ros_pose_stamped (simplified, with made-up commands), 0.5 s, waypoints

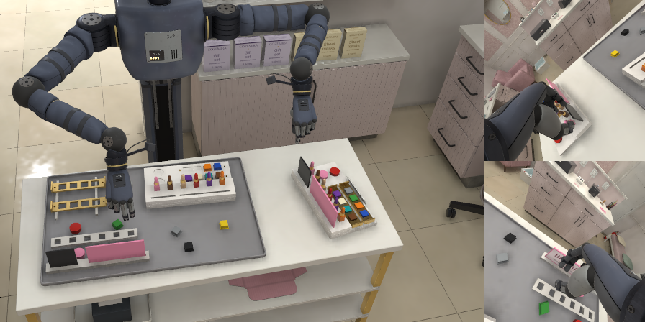R 636 -183 143, 0 1 -100, 100 -1 0, 24, tips 15 27 124, 24 66 125, 6 67 125, -10 41 66, -21 39 60. L 460 390 198, 1 0 -100, -100 10 -1, 21, tips 15 -22 124, 15 -72 125, 6 -43 74, -10 -40 66, -21 -39 60. Base. Camera 1764 -156 1468, -68 19 -71, 22 97 5
right_pose: {position: {x: 0.6363, y: -0.1833, z: 0.1430}, orientation: {x: -0.712, y: -0.702, z: -0.001, w: 0.003}}
right_gripper: {position: 0.0243}
right_thumb: {thumb_x: 0.0150, thumb_y: 0.0272, thumb_z: 0.1245}
right_index: {index_x: 0.0239, index_y: 0.0663, index_z: 0.1252}
right_middle: {middle_x: 0.0063, middle_y: 0.0667, middle_z: 0.1255}
right_ring: {ring_x: -0.0097, ring_y: 0.0407, ring_z: 0.0656}
right_little: {little_x: -0.0212, little_y: 0.0392, little_z: 0.0595}
left_pose: {position: {x: 0.4598, y: 0.3898, z: 0.1977}, orientation: {x: -0.671, y: 0.741, z: -0.002, w: 0.002}}
left_gripper: {position: 0.0207}
left_thumb: {thumb_x: 0.0147, thumb_y: -0.0220, thumb_z: 0.1242}
left_index: {index_x: 0.0150, index_y: -0.0718, index_z: 0.1254}
left_middle: {middle_x: 0.0062, middle_y: -0.0435, middle_z: 0.0737}
left_ring: {ring_x: -0.0098, ring_y: -0.0404, ring_z: 0.0660}
left_little: {little_x: -0.0210, little_y: -0.0388, little_z: 0.0598}
base: {forward: 0.0000, left: 0.0000, turn_left: 0.000}

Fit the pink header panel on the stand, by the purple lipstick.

right_pose: {position: {x: 0.7152, y: -0.2326, z: 0.1158}, orientation: {x: -0.717, y: -0.697, z: 0.002, w: -0.001}}
right_thumb: {thumb_x: 0.0143, thumb_y: 0.0265, thumb_z: 0.1245}
right_index: {index_x: 0.0239, index_y: 0.0659, index_z: 0.1252}
right_middle: {middle_x: 0.0062, middle_y: 0.0660, middle_z: 0.1256}
right_ring: {ring_x: -0.0097, ring_y: 0.0407, ring_z: 0.0648}
right_little: {little_x: -0.0208, little_y: 0.0389, little_z: 0.0597}
left_pose: {position: {x: 0.4601, y: 0.3898, z: 0.1975}, orientation: {x: -0.671, y: 0.741, z: -0.002, w: 0.002}}
left_gripper: {position: 0.0210}
left_thumb: {thumb_x: 0.0149, thumb_y: -0.0223, thumb_z: 0.1242}
left_index: {index_x: 0.0149, index_y: -0.0707, index_z: 0.1254}
left_middle: {middle_x: 0.0061, middle_y: -0.0437, middle_z: 0.0740}
left_ring: {ring_x: -0.0099, ring_y: -0.0401, ring_z: 0.0653}
left_little: {little_x: -0.0207, little_y: -0.0388, little_z: 0.0598}
